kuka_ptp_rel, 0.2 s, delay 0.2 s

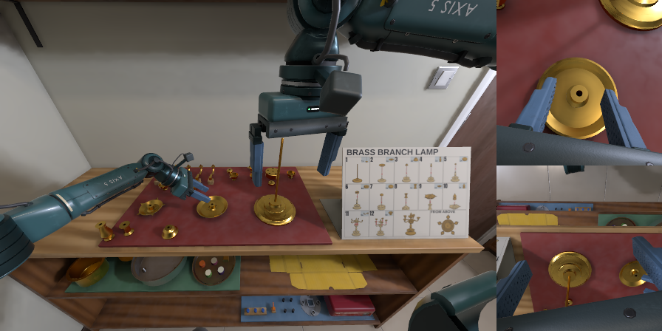R joints 139 43 -100 114 -48 97 -109, 320 -148 343, 0 0 -100, 0 100 0, 110. L joints 80 21 -87 57 -61 59 -62, 607 16 86, 6 -69 -73, -100 -8 0, 50. Torso joints 344. Base. Head -14 31. Camera 116 -22 495, 83 -21 -52, -25 -97 0

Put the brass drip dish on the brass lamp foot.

L: PTP_REL {A1 -1.76, A2 -1.35, A3 -0.19, A4 -1.37, A5 -0.43, A6 -1.37, A7 -1.05}
